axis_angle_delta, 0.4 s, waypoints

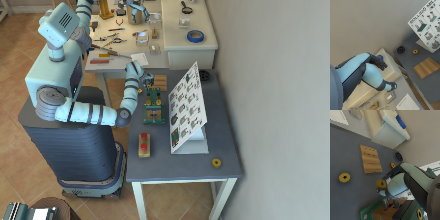R 450 155 102, -1 -6 -100, 76 65 -4, 12, tips 13 23 104, 13 57 105, 5 37 53. L 397 393 383, 0 0 -100, -98 -18 0, 48, tips 13 -9 104, 17 -69 106, 4 -70 105. Base. Camera 585 -910 1113, -3 66 -75, 100 4 0

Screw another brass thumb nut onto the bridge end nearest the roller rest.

right position: 3.8 -3.7 8.4; rotation: 0.00 0.06 1.00 31.5; gripper: 0.0; thumb: 0.1 1.4 -0.4; index: 0.2 -1.4 -0.4; middle: 0.0 0.0 0.0
left position: 0.0 0.0 0.0; rotation: 0.68 0.26 0.69 0.2; gripper: 4.8; thumb: 0.0 0.0 0.0; middle: 0.0 0.0 0.0
base: 0.0 0.0 0.0
